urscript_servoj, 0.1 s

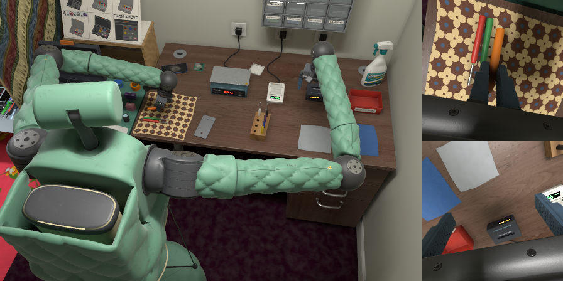R joints 45 71 -37 95 77 -100 28, 724 -649 429, 0 0 -100, 21 98 0, 110. L joints 83 26 -108 105 75 -93 -8, 680 62 245, 0 36 -93, 100 0 0, 11. Torso joints 697. Base. Camera -483 -491 1673, 57 15 -81, 19 -98 -5
servoj([0.7935, 1.2438, -0.6506, 1.6549, 1.3508, -1.7466, 0.4936]) # right
rq_move(0) # right
servoj([1.4517, 0.4621, -1.8784, 1.8360, 1.3014, -1.6159, -0.1342]) # left
rq_move(230) # left
set_torso([0.697])
set_base([0.000, 0.000, 0.0000])

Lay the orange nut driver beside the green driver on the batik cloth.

servoj([1.4424, 0.4639, -1.8970, 1.8269, 1.2835, -1.6239, -0.1367]) # left
rq_move(255) # left
